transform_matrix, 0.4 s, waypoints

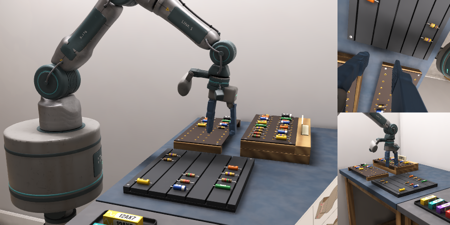R 567 -177 76, -11 6 -99, -91 38 13, 59. Camera 392 -1283 394, 3 97 -23, 100 -3 -1
matrix: -0.388 -0.915 -0.113 0.567 -0.921 0.384 0.059 -0.177 -0.010 0.127 -0.992 0.076; gripper: 0.059

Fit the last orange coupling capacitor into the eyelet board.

matrix: -0.396 -0.911 -0.115 0.577 -0.918 0.393 0.053 -0.316 -0.003 0.126 -0.992 0.050
